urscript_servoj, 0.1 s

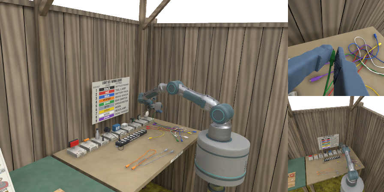R joints 12 68 52 -49 88 -46, 640 -325 992, -46 -67 -59, -78 62 -11, 9. Torso joints 257. Base. Camera -196 1503 1619, 48 -85 -23, -87 -50 5
servoj([0.2161, 1.1953, 0.9022, -0.8517, 1.5347, -0.7973])
rq_move(228)
set_torso([0.257])
set_base([0.000, 0.000, 0.0000])

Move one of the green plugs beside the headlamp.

servoj([0.1988, 1.2341, 0.9089, -0.9685, 1.4248, -0.8641])
rq_move(240)
set_base([0.000, 0.000, 0.0002])
